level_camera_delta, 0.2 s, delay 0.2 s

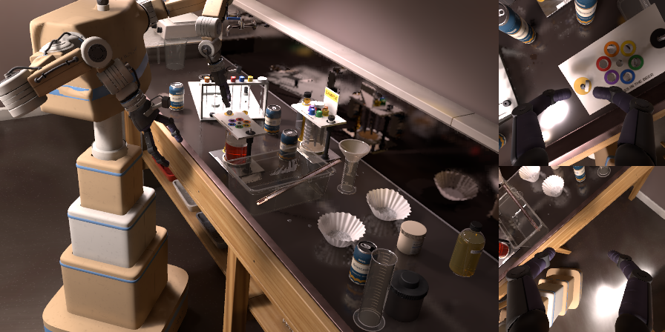R -154 689 1243, 57 82 2, -23 18 -96, 84, tips 0 -51 146, 0 50 146. L -18 846 1907, 34 94 0, -2 1 -100, 30, tips 0 24 130, 0 -23 130. Base. Camera 1059, 3 50 86, 100 -7 0

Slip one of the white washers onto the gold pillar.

R500500500500500500501t500500500i500500500 L499501501500500500501t500500500i500499500 B500500500
